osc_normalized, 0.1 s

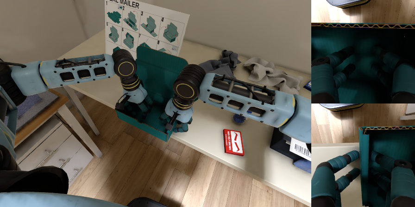R 410 61 818, 1 9 -100, 15 98 9, 13, tips 19 -14 129, 19 15 129, -19 15 129, -19 -14 129. L 432 201 802, -3 -19 -98, 16 97 -19, 30, tips 19 23 131, 19 -23 131, -19 -23 131, -19 23 131. Base. Head 20 52. Camera 119 25 1304, 58 21 -79, 34 -94 0

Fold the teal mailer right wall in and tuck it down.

[0.005, 0.007, 0.005, 0.078, -0.018, -0.001, 0.63, 0.000, -0.009, 0.001, 0.000, 0.008, 0.001, 0.000, 0.008, 0.001, 0.000, -0.008, 0.001, 0.000, 0.000, 0.000, 0.000, 0.000, 0.000, 0.24, 0.000, 0.000, 0.000, 0.000, 0.000, 0.000, 0.000, 0.000, 0.000, 0.000, 0.000, 0.000, 0.000, 0.000, 0.000, 0.000, 0.000]
